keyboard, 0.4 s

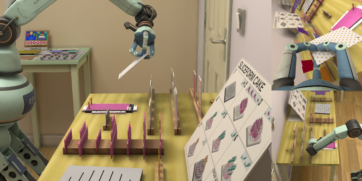R 25 272 1460, -6 53 -85, -13 84 53, 3, tips 0 -10 133, 9 3 133, -7 4 143. Base. Camera 463, -1 27 96, 100 2 0

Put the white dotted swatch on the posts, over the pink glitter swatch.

> a33 f60 s59 i1 j15 x2
